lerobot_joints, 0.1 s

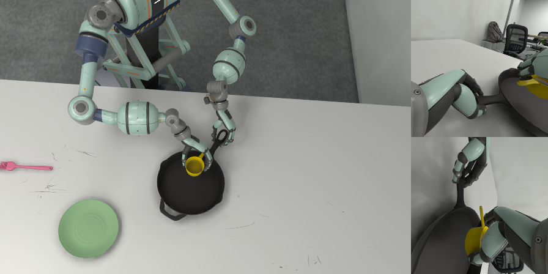R joints 65 52 -71 104 33 -58 3, 654 -275 97, 43 -47 -77, 73 69 -1, 60, tips 15 6 124, 21 81 125, 4 82 125, -12 82 121. L joints 62 11 -76 85 -158 60 -73, 629 -122 54, 15 -61 -78, -97 -25 0, 22, tips 15 -30 124, 21 -68 126, 4 -66 125, -12 -61 122. Torso joints 308. Camera 1009 -766 1685, -24 34 -91, 69 72 9
{"right_j1.pos": 65.3, "right_j2.pos": 52.0, "right_j3.pos": -71.2, "right_j4.pos": 103.7, "right_j5.pos": 32.9, "right_j6.pos": -58.3, "right_j7.pos": 3.4, "right_grip.pos": 63, "right_thumb_x.pos": 15.3, "right_thumb_y.pos": 6.5, "right_thumb_z.pos": 124.3, "right_index_x.pos": 20.9, "right_index_y.pos": 81.2, "right_index_z.pos": 125.4, "right_middle_x.pos": 4.3, "right_middle_y.pos": 82.5, "right_middle_z.pos": 125.4, "right_ring_x.pos": -12.3, "right_ring_y.pos": 82.5, "right_ring_z.pos": 121.3, "left_j1.pos": 61.7, "left_j2.pos": 11.2, "left_j3.pos": -75.9, "left_j4.pos": 85.3, "left_j5.pos": -158.1, "left_j6.pos": 59.5, "left_j7.pos": -73.2, "left_grip.pos": 22, "left_thumb_x.pos": 15.0, "left_thumb_y.pos": -30.5, "left_thumb_z.pos": 123.8, "left_index_x.pos": 20.9, "left_index_y.pos": -67.5, "left_index_z.pos": 125.6, "left_middle_x.pos": 3.8, "left_middle_y.pos": -66.4, "left_middle_z.pos": 125.5, "left_ring_x.pos": -12.4, "left_ring_y.pos": -61.4, "left_ring_z.pos": 121.7, "t1.pos": 307.9}

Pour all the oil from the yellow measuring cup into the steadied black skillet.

{"right_j1.pos": 65.2, "right_j2.pos": 52.2, "right_j3.pos": -71.0, "right_j4.pos": 103.7, "right_j5.pos": 33.1, "right_j6.pos": -57.9, "right_j7.pos": 3.6, "right_grip.pos": 47, "right_thumb_x.pos": 13.2, "right_thumb_y.pos": 21.5, "right_thumb_z.pos": 123.4, "right_index_x.pos": 20.6, "right_index_y.pos": 77.2, "right_index_z.pos": 124.8, "right_middle_x.pos": 4.7, "right_middle_y.pos": 75.4, "right_middle_z.pos": 124.4, "right_ring_x.pos": -11.9, "right_ring_y.pos": 78.6, "right_ring_z.pos": 120.8, "left_j1.pos": 61.8, "left_j2.pos": 11.2, "left_j3.pos": -75.9, "left_j4.pos": 85.4, "left_j5.pos": -158.1, "left_j6.pos": 59.6, "left_j7.pos": -73.2, "left_grip.pos": 7, "left_thumb_x.pos": 16.1, "left_thumb_y.pos": -42.7, "left_thumb_z.pos": 120.2, "left_index_x.pos": 20.4, "left_index_y.pos": -58.6, "left_index_z.pos": 123.6, "left_middle_x.pos": 4.1, "left_middle_y.pos": -61.6, "left_middle_z.pos": 123.9, "left_ring_x.pos": -12.3, "left_ring_y.pos": -61.5, "left_ring_z.pos": 121.7, "t1.pos": 307.9}
